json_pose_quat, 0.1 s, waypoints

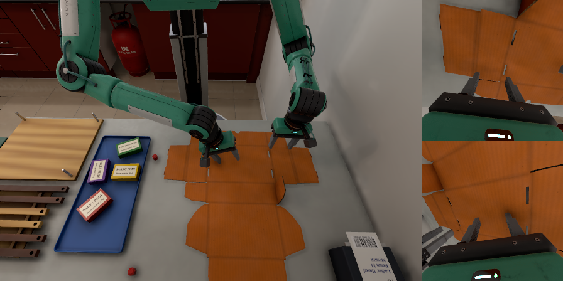R 524 128 28, 4 41 -91, -9 -91 -41, 59. L 492 322 45, -1 -5 -100, -9 -99 5, 60. Base. Camera 868 49 619, -58 4 -81, 6 100 0
{"right": {"position": [0.524, 0.128, 0.028], "rotation": [0.210, -0.977, 0.046, -0.009], "gripper": 0.059}, "left": {"position": [0.492, 0.322, 0.045], "rotation": [0.027, 0.999, -0.044, -0.003], "gripper": 0.060}, "base": [0.000, 0.000, 0.000]}

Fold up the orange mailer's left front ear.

{"right": {"position": [0.523, 0.129, 0.020], "rotation": [0.217, -0.975, 0.046, -0.008], "gripper": 0.060}, "left": {"position": [0.443, 0.340, 0.025], "rotation": [0.027, 0.999, -0.044, -0.006]}}
